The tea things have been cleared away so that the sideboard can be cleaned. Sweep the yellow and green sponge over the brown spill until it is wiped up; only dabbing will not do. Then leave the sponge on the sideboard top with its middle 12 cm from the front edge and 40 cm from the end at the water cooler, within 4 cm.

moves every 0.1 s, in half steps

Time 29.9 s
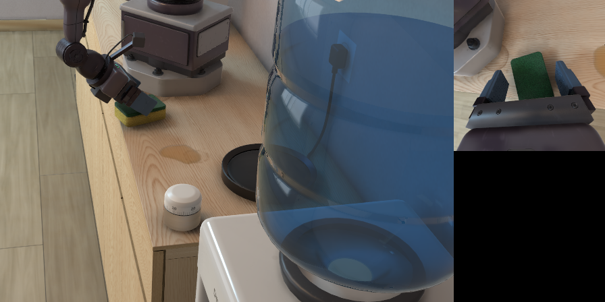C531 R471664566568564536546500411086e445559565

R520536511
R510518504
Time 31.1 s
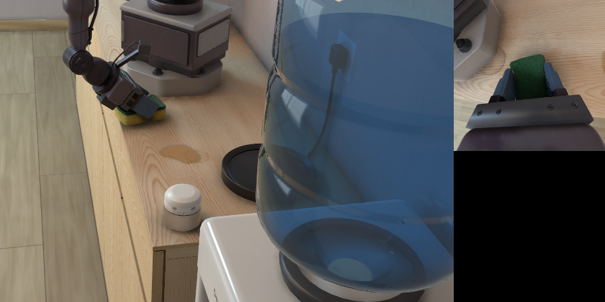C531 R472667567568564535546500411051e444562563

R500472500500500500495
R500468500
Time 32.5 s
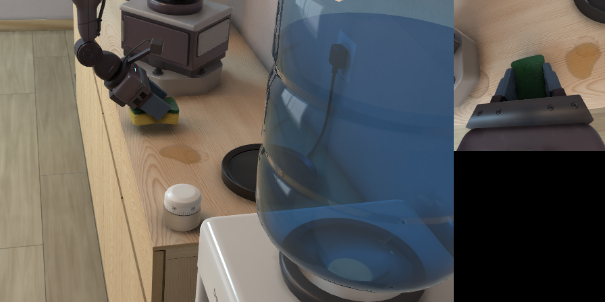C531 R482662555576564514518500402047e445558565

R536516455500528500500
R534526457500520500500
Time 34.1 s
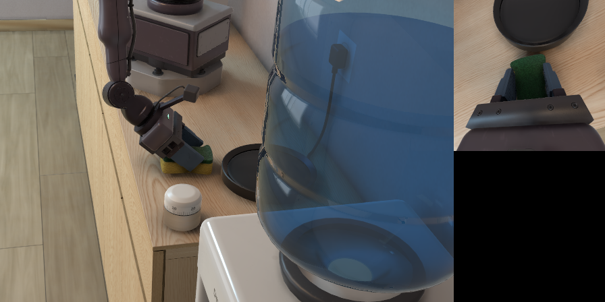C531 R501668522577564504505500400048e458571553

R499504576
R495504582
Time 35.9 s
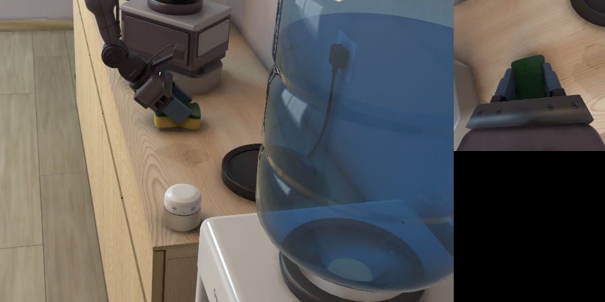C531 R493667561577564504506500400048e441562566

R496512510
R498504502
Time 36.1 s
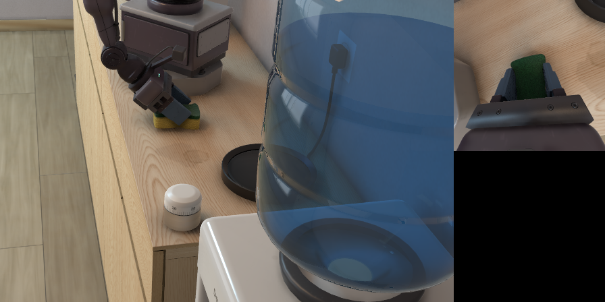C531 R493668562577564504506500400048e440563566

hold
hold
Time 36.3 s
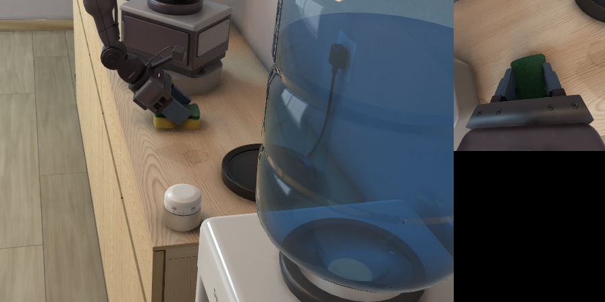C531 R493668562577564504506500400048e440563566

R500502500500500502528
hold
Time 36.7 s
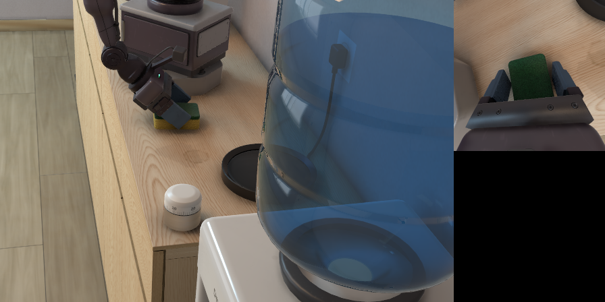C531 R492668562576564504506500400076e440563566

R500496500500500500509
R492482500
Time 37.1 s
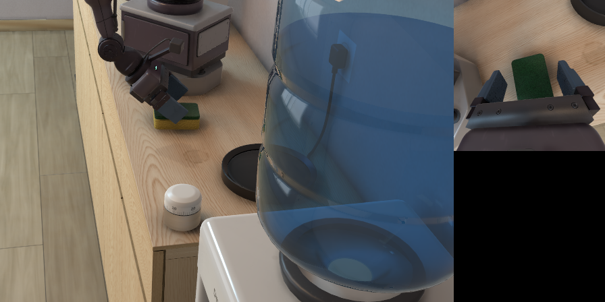C531 R490662562576565504506500400093e441559568

R468434497
R468430499
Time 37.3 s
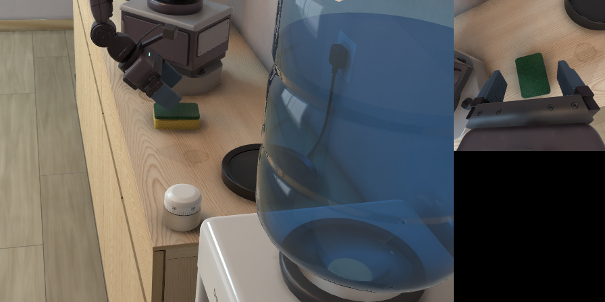C531 R486655561576565504506500400093e444551572

R468434499
R474448499
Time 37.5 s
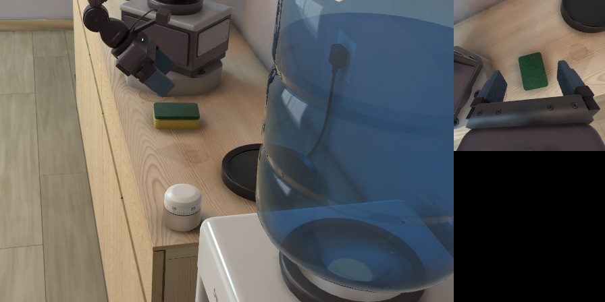C531 R483648561576565504506500400093e447544576

R482464499
R492482500
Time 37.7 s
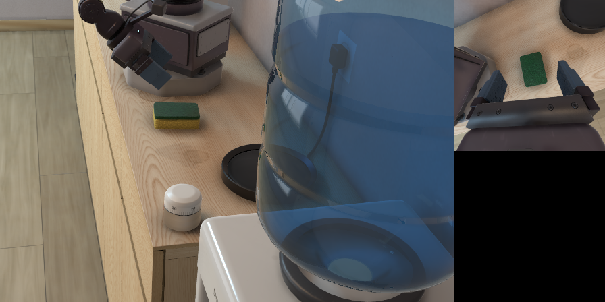C531 R481644561576565504506500400093e448541579

hold
hold
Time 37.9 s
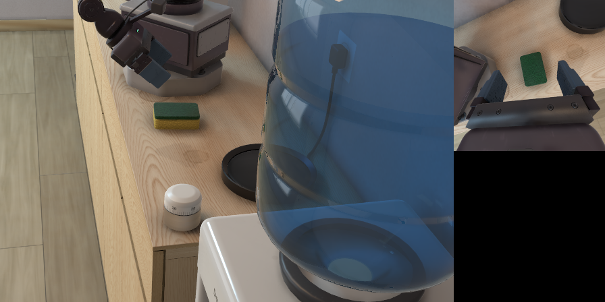C531 R481644561576565504506500400093e449540580

hold
hold
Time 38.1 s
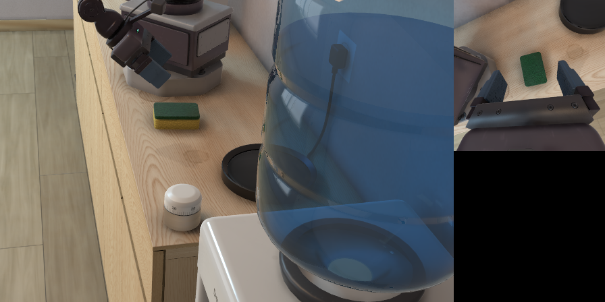C531 R481644561576564504506500400093e449541579

hold
hold
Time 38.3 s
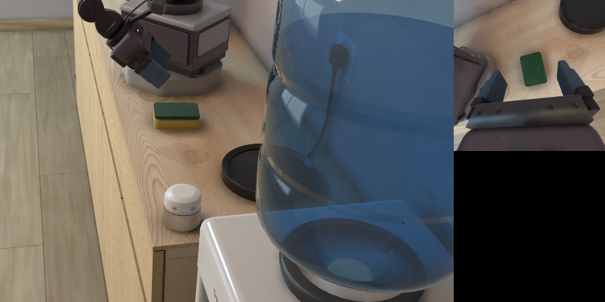C531 R481644561576564504506500400093e449541579

hold
hold
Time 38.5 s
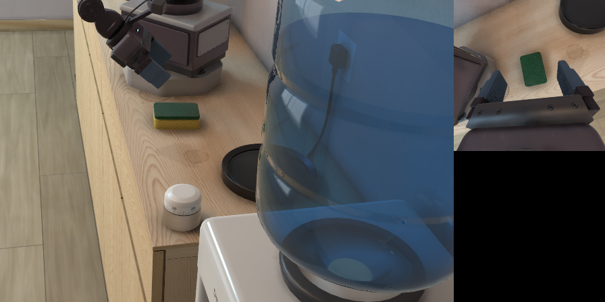C531 R481644561576564504506500400093e449541579

hold
hold
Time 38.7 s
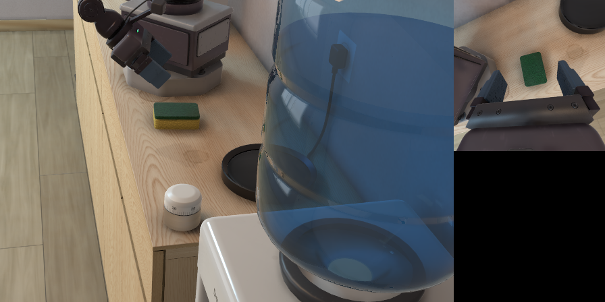C531 R481644561576564504506500400093e449541579

hold
hold
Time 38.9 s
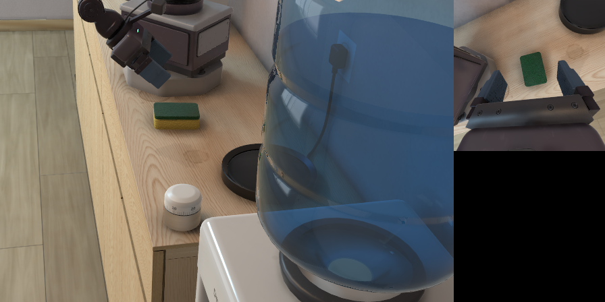C531 R481644561576564504506500400093e449541579

hold
hold
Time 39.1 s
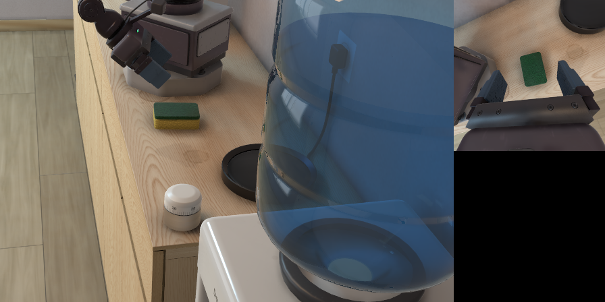C531 R481644561576564504506500400093e449541579

done
